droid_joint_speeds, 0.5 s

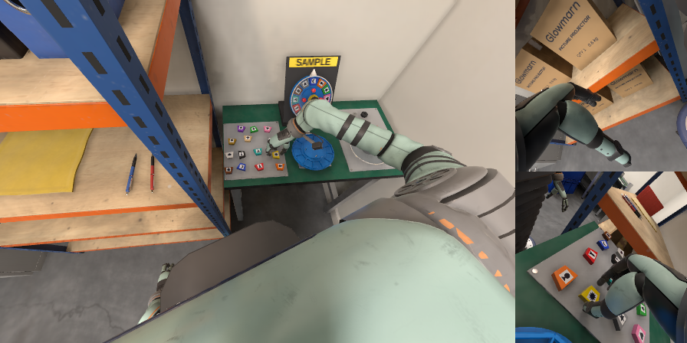R joints 15 56 -25 104 102 -71 -32, 392 -262 330, 1 0 -100, 29 96 0, 20, tips 13 17 105, 13 61 105, 6 36 63. L joints -29 16 -20 89 -19 -20 45, 177 243 81, 0 0 -100, -100 0 0, 81, tips 13 10 103, 18 -89 104, 3 -90 105. Torso joints 270. Base. Camera 101 -30 903, 39 -22 -89, -42 -91 4

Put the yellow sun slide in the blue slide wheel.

[-0.01, -0.03, -0.01, -0.05, -0.02, 0.02, -0.05, 0.76, 0.000, 0.000, 0.000, 0.000, 0.000, 0.000, 0.000, 0.000, 0.000, 0.00, 0.00, 0.00, 0.00, 0.00, 0.00, 0.00, 0.00, 0.000, 0.000, 0.000, 0.000, 0.000, 0.000, 0.000, 0.000, 0.000, 0.000, 0.000, 0.000, 0.000]
